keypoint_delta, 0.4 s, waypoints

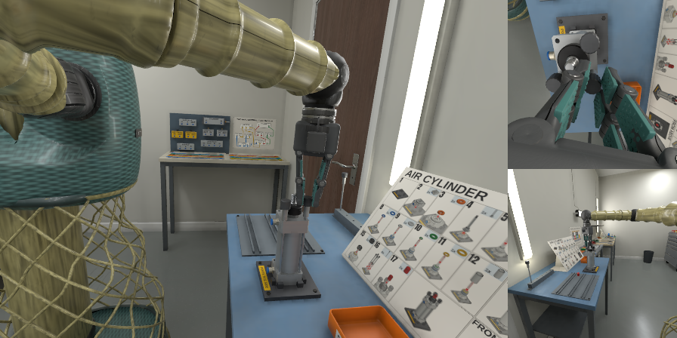R 122 152 457, -1 100 -1, 98 1 -22, 17. Base. Camera 376, 1 22 97, 100 -6 0

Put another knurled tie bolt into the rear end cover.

R501507500507499498492499502 B500500500
